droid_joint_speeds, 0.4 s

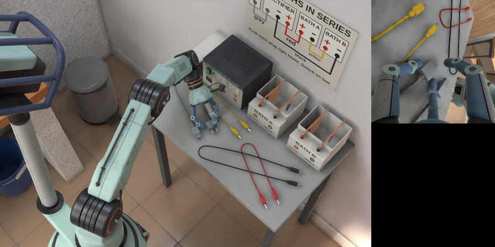R joints -22 58 61 142 -89 23, 522 64 866, -22 -71 -67, -93 -6 37, 51, tips 0 -33 146, 30 17 147, -29 17 147. Torso joints 255. Base. Camera -132 -551 2391, 33 39 -86, 71 -70 -4

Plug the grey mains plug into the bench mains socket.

[0.01, 0.03, -0.01, 0.00, 0.02, 0.01, 0.84, 0.000, 0.034, -0.011, -0.044, -0.025, -0.015, 0.042, -0.023, -0.016, 0.000, 0.000, 0.000, 0.000]
